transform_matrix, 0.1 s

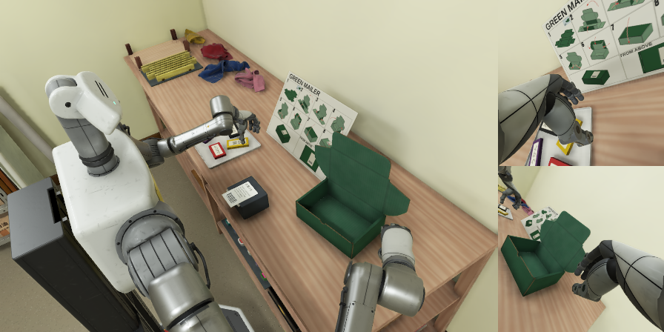R 577 -344 211, 36 31 -88, 67 57 47, 16, tips 16 34 134, 25 66 135, 6 67 135, -11 68 131. L 594 396 115, 2 -1 -100, -92 -39 -1, 69, tips 12 -8 134, 25 -93 135, 7 -93 135, -12 -94 131. Base. Camera 92 -659 1016, 30 67 -68, 85 -51 -13
right matrix: -0.650 0.671 0.357 0.577 0.760 0.572 0.310 -0.344 0.004 0.473 -0.881 0.211; gripper: 0.016; thumb: 0.016 0.034 0.134; index: 0.025 0.066 0.135; middle: 0.006 0.067 0.135; ring: -0.011 0.068 0.131
left matrix: 0.392 -0.920 0.019 0.594 -0.920 -0.392 -0.011 0.396 0.018 -0.013 -1.000 0.115; gripper: 0.069; thumb: 0.012 -0.008 0.134; index: 0.025 -0.093 0.135; middle: 0.007 -0.093 0.135; ring: -0.012 -0.094 0.131
base: 0.000 0.000 0.000

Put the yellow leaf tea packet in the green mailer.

right matrix: -0.651 0.670 0.357 0.576 0.759 0.572 0.311 -0.344 0.004 0.473 -0.881 0.211
left matrix: 0.537 -0.844 0.015 0.594 -0.844 -0.537 0.002 0.420 0.007 -0.014 -1.000 0.111; gripper: 0.071; index: 0.025 -0.094 0.135; middle: 0.007 -0.094 0.135; ring: -0.012 -0.095 0.131
